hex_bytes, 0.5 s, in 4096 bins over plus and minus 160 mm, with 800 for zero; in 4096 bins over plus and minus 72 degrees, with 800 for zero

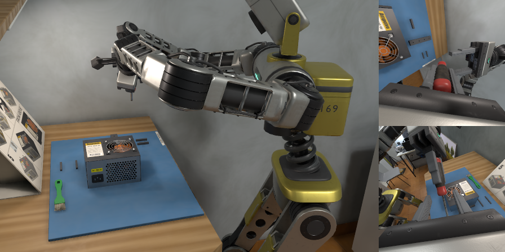R -171 348 1164, 14 51 -85, -99 2 -15, 52. L -163 344 1106, -11 64 76, 16 -74 65, 29. Base. Camera 612, 1 40 92, 100 -2 0

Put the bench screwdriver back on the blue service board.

7FD80594E8067FF7FD868800800800800800800D46800800800
